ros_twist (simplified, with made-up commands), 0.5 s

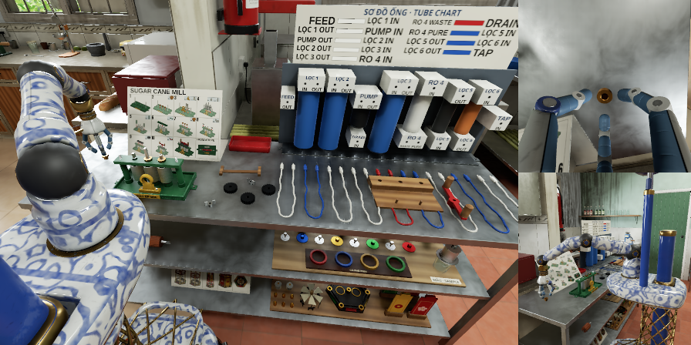R 583 332 49, 0 -1 -100, 76 65 -1, 44, tips 0 -30 147, 26 15 147, -26 15 147. Base. Camera -315 -447 649, 80 9 -59, 11 -99 0

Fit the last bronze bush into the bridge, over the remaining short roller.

twist: {linear: {x: 0.001, y: 0.000, z: -0.003}, angular: {x: 0.00, y: -0.02, z: 0.01}}
gripper: {position: 0.044}
thumb: {thumb_x: 0.000, thumb_y: 0.000, thumb_z: 0.000}
index: {index_x: 0.000, index_y: 0.000, index_z: 0.000}
middle: {middle_x: 0.000, middle_y: 0.000, middle_z: 0.000}
cmd_vel: {linear: {x: 0.000, y: 0.000}, angular: {z: 0.000}}
